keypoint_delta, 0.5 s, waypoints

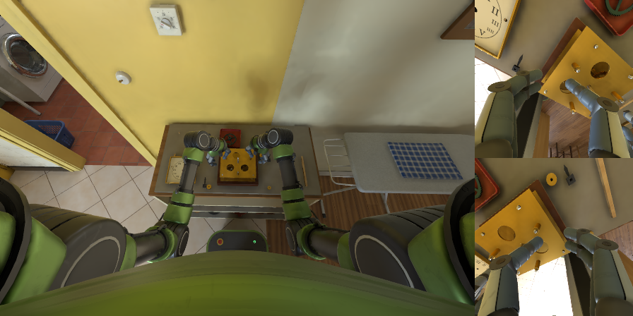R 95 791 404, -1 100 -1, 89 0 -46, 33, tips 0 -26 145, 12 24 146, -12 24 146. L -89 796 396, 0 100 0, 88 0 47, 37, tips 0 27 145, 12 -26 147, -12 -28 147. Base. Head 0 63. Camera 953, 0 89 45, 100 0 0

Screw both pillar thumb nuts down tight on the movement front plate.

R540536574535501515468501486t500508498i500493499m500494500 L440567407468499517536500484t500497500i500502500m500504499 B500500500
